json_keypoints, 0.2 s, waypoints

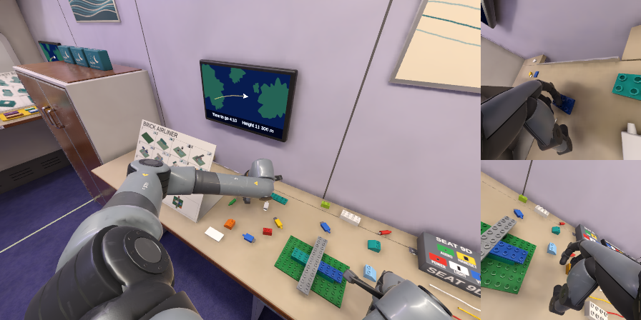R 478 -37 844, 0 3 -100, 99 -10 -1, 26, tips 17 17 108, 27 75 109, 6 44 74, -13 40 66. L 531 475 791, -25 3 -97, -30 -95 5, 25, tips 17 -18 107, 27 -75 110, 6 -44 75, -13 -41 67. Base. Head 45 35. Camera 111 61 1395, 58 58 -57, 71 -71 0
{"right": {"points": [478.2, -40.3, 964.0, 455.0, -34.8, 844.2, 500.4, -39.4, 843.9], "thumb": [17.0, 17.2, 107.9], "index": [26.5, 75.0, 108.9], "middle": [5.6, 43.7, 74.2], "ring": [-13.1, 40.2, 66.1]}, "left": {"points": [560.9, 470.9, 907.6, 524.3, 453.0, 792.5, 538.1, 496.1, 790.3], "thumb": [16.8, -17.9, 107.2], "index": [26.6, -75.2, 109.5], "middle": [5.6, -44.1, 74.6], "ring": [-13.1, -40.5, 66.6]}, "base": [0.0, 0.0, 0.000], "head": [0.785, 0.611]}

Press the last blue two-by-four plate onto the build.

{"right": {"points": [464.0, -150.6, 964.1, 441.1, -144.5, 844.2, 485.9, -155.9, 843.9], "thumb": [17.2, 17.1, 106.9], "index": [26.9, 75.4, 108.9], "middle": [5.6, 43.9, 74.5], "ring": [-13.3, 40.4, 65.8]}, "left": {"points": [555.6, 442.2, 901.2, 517.0, 423.3, 786.8, 531.3, 466.3, 783.9], "thumb": [16.9, -16.9, 107.2], "index": [26.6, -74.3, 110.0], "middle": [5.6, -44.1, 74.7], "ring": [-13.3, -40.5, 66.7]}, "base": [0.0, 0.0, 0.001]}
